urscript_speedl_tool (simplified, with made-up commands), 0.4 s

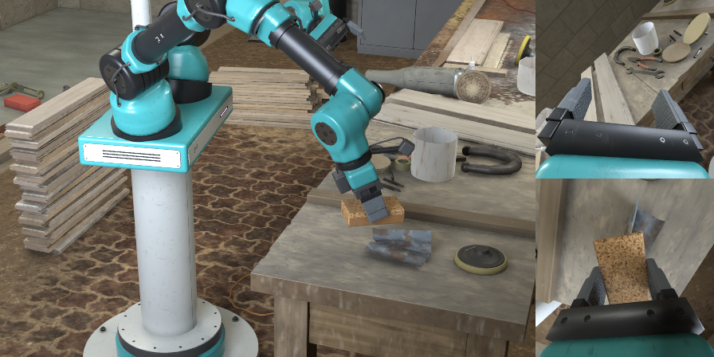R 199 746 1545, 37 93 6, 15 0 -99, 61. L 203 634 2251, 64 28 -72, -68 64 -35, 94. Camera 846, 0 41 91, 100 0 0

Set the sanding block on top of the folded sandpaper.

right: speedl(in_tool([0.085, -0.019, 0.036, -0.27, 0.01, 0.63]), a=5)
right: rq_move(134)
left: speedl(in_tool([0.000, 0.000, 0.000, 0.00, 0.00, 0.00]), a=5)
left: rq_move(0)
